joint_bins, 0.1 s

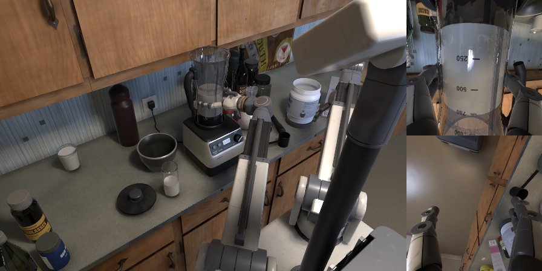R joints 58 113 70 0 -113 -76, 291 -554 234, 0 0 -100, 95 31 0, 126, tips 0 -75 146, 12 74 147, -12 74 147. L joints -50 98 146 -75 -67 -13, 643 -202 314, 95 25 -19, -25 97 1, 101, tips 0 58 146, 12 -60 147, -12 -61 147. Torso joints 692. Camera -188 416 944, 64 -45 -62, -58 -81 -2

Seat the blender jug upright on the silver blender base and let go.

128 128 128 128 128 128 255 128 128 128 128 128 128 128 128 128 128 128 128 128 128 128 173 128 128 128 128 128 128 128 128 128 128
